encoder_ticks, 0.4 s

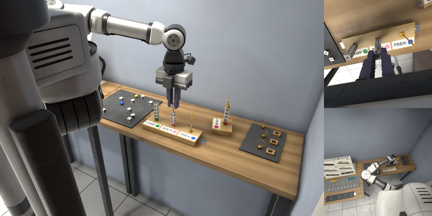R joints -69 106 90 129 77 80 113, 610 27 917, -1 -1 -100, 15 -99 0, 13. Torso joints 616. Base. Camera 50 -386 1323, 66 54 -52, 63 -77 -1
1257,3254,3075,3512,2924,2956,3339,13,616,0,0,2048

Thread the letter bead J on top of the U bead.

1260,3249,3087,3514,2937,2949,3336,0,616,0,0,2048
